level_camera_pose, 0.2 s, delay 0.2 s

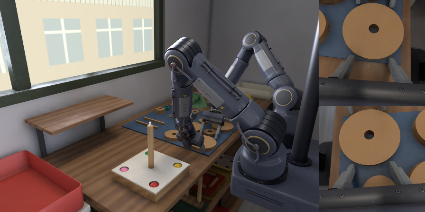R 252 564 1130, -32 82 -47, -82 0 57, 74. L 164 565 999, 33 82 47, 82 -1 -57, 74. Base. Camera 591, 0 34 94, 100 0 0
R563641533468582453418500557074 L541641500533582547582499443074 B500500500

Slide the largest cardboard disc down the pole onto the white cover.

R562641530 L542642502533582547582500443074
